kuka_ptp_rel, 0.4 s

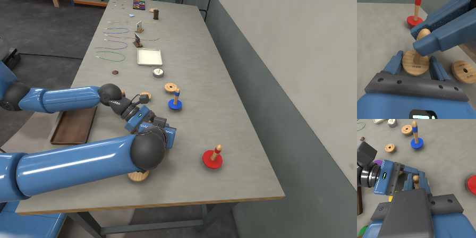R joints -21 52 44 48 -74 -69, 682 184 93, 6 78 -62, 100 -8 0, 17. L joints 5 10 96 29 -50 149, 682 183 30, 83 -30 -46, -34 -94 0, 68. Torso joints 582. Camera 705 -186 558, 4 67 -74, 99 9 14

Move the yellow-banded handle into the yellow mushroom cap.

R: PTP_REL {A1 0.30, A2 1.47, A3 -0.35, A4 0.68, A5 -2.51, A6 -0.93}
R: GRIP(0.0)
L: PTP_REL {A1 -0.05, A2 -0.04, A3 0.29, A4 0.01, A5 0.23, A6 0.06}
L: GRIP(58.3)
